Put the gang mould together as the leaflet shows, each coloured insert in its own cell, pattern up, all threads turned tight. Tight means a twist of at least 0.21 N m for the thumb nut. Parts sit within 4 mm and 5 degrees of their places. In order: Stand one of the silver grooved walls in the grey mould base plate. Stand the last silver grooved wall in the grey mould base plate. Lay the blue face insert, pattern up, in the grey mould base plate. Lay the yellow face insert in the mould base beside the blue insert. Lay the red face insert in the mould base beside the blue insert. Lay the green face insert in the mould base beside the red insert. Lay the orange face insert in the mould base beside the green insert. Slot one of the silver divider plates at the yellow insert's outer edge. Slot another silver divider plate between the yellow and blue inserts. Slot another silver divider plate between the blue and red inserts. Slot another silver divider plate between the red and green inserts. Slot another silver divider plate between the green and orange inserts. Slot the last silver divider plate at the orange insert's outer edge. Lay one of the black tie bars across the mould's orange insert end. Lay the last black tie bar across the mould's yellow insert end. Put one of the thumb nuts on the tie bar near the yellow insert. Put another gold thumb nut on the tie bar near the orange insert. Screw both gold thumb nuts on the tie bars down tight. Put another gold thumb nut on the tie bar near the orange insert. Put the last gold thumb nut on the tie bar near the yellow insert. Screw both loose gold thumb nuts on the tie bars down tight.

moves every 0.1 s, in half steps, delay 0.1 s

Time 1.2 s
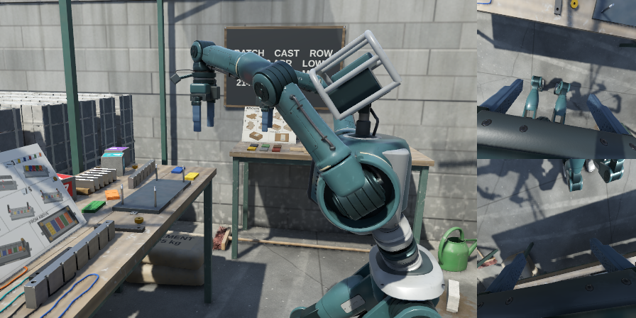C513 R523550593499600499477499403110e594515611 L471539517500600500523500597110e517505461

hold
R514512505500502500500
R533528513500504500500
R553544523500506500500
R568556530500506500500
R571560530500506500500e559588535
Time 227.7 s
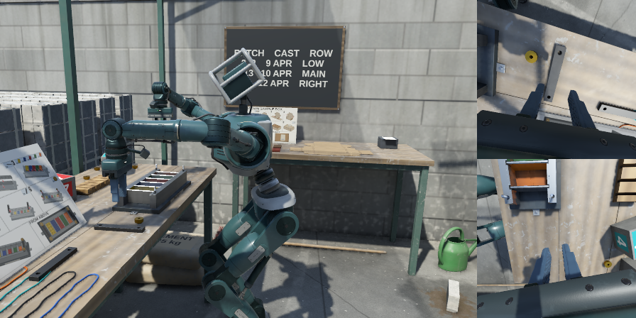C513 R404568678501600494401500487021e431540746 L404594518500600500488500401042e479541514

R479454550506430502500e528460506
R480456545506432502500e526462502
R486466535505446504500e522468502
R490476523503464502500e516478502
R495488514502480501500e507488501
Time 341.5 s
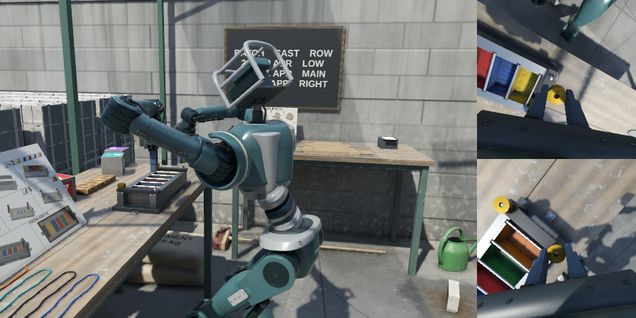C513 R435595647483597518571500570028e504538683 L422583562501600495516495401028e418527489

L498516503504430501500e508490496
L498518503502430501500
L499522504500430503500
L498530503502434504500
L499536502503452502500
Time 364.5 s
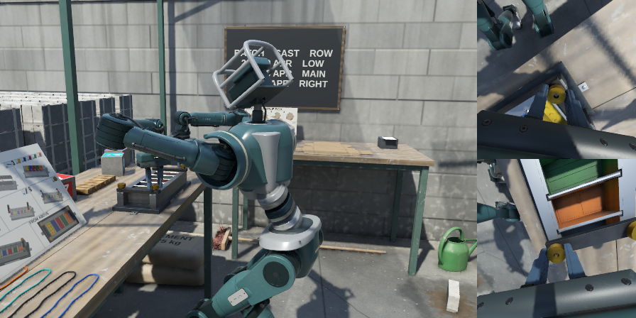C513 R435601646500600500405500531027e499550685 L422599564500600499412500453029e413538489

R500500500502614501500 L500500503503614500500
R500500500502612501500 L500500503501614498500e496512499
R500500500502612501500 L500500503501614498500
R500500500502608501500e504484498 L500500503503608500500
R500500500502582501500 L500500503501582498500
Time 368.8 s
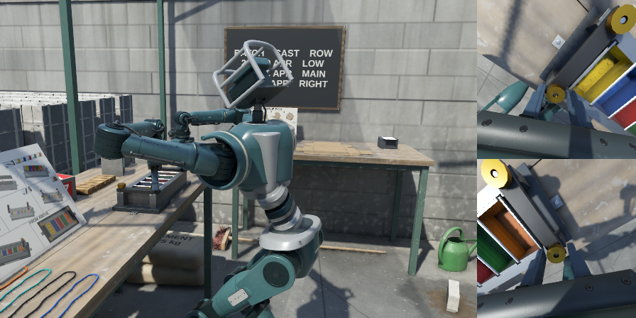C513 R435601646500600500539500592037e500546684 L422600564499600500462499593037e411545489

R500500500500386500500 L500498500500384500500
R500500500500386500500e497506500 L500500500500386500500e505486496
R500500500501388498500 L500500500500386500500
R500500500501388498500 L500500500500386500500
R500500500500388500500 L500500500500386500500e506484499
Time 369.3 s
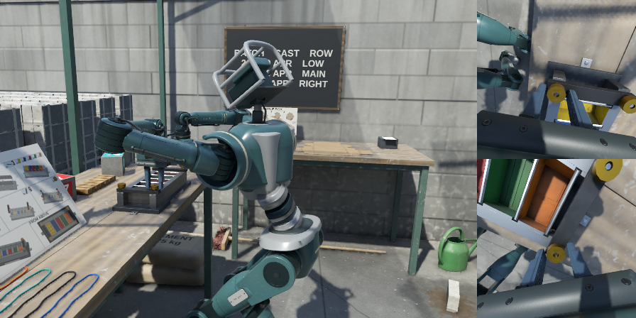C513 R435601646500600500438500579037e500548684 L422600564500600500401500511037e412541489

R500500500498388499500 L500500500498386499500
R500500500500386500500 L502500501498386499500
R500500500500388500500e500504500 L500500500500386500500e506484499
R500500500500386500500 L500500500500386500500
R500500500500386500500 L500498500500386500500
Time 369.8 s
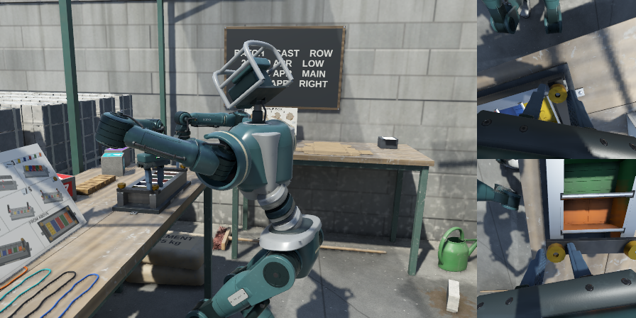C513 R435601646500600500401499485037e500551685 L422600564500600500444500417037e413537490

R500502500501388498500 L500500500500386500500e509480502
R500500500501388498500 L500500500498386499500
R500498500500386500500 L500500500498386499500
R500500500500388500500e500502500 L500500500500388500500e509480502
R500502500501388498500 L500500500500386500500
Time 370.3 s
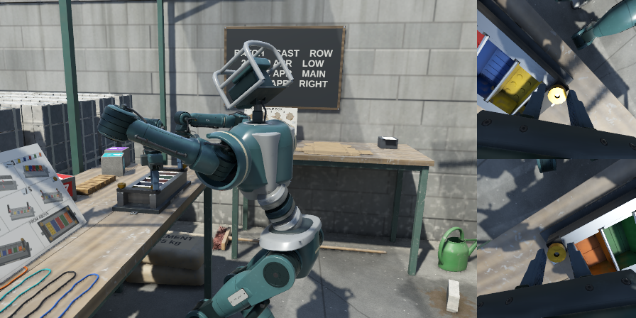C513 R435601646499600500466500406037e499554685 L421600564500600500546500411037e415532490

R500500500501396498500 L500500500498394499500
R500500500498434499500 L500500500500434500500
R500500500500476500500 L500500500500476500500
hold
R500500500
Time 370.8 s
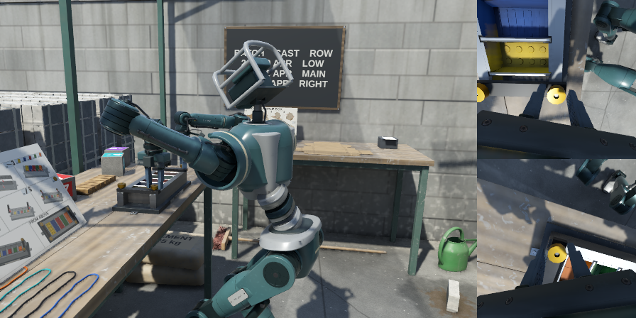C513 R435601646500600500537500407037e499555685 L422600564500600500593501464037e417529490

R500500500500504500487 L500500500500504500487
R500500500498524499500 L500500500500524500500
R500500500498548499500 L500500497500550500500
R499500502500580500500 L498500499500580500500e495510496
R499500502502604501500 L498500499502602501500
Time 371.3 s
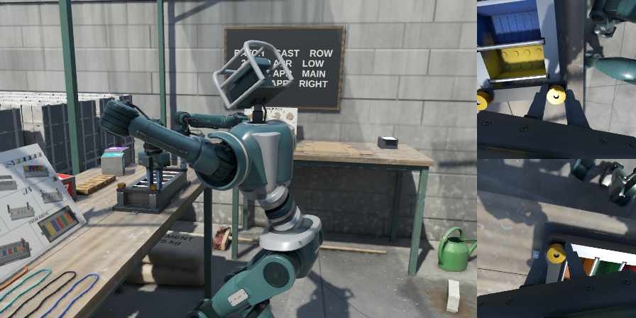C513 R435601646500600499520499402029e499555685 L422600564500600500585500448029e416530490

R499500502502612501493e503486500 L498500499502612501492
R499500502500612500500 L497500500502614501500
R499500502500612500504 L497500500502614501500
R499500502502608501500 L497500500500608503500e496512499
R499500502502582501500 L496500502502582501500
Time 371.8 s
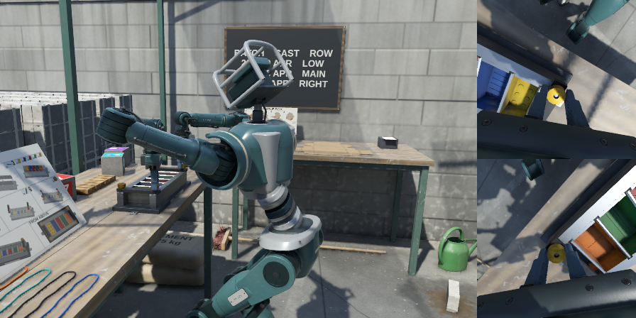C513 R435601646500600499427500432029e499552685 L422600564500600500499500400029e414535489

R499500502500552500500 L496500502502552501500
R499500502500540500500 L496500502502540501500
R499500502500538500500 L498500503502538501504
R499500502500538500500 L498500503502538501500
R499500502500542500500e501490498 L498500503502542501500
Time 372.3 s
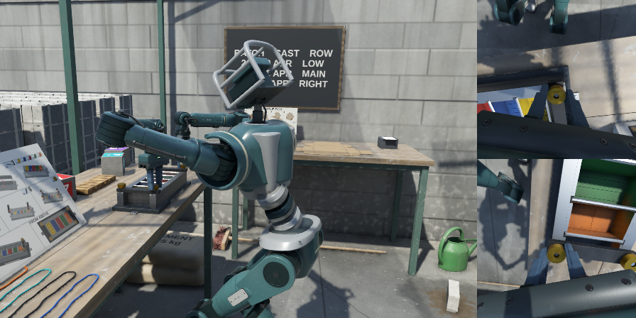C513 R435601646500600499402500481029e499552685 L422600564500600500447500416029e413537489

R499500502502568501500 L498500503502568501500e498504499
R499500502502596501500 L498500503502598501500
R500500500500608500500 L498500503503612500500
R500500500500612500500 L499500504503614500500e496514499
R500500500500614500500 L499500504503614500500
